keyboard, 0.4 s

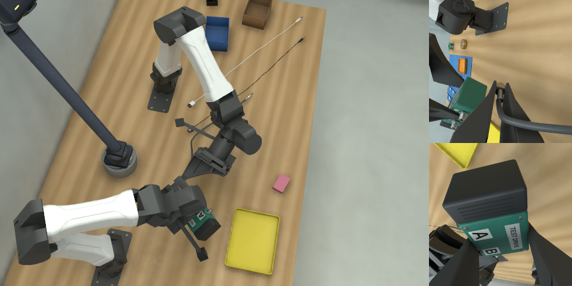R -3 1224 458, 21 84 50, -70 49 -52, 60. L -28 1233 574, -50 52 -69, 19 85 50, 12. Camera 2168, 4 88 48, 100 -4 0

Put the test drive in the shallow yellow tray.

R> d83 f10 s29 e26 j18 x10 L> d5 f66 s8 k14 e19 l23 x5
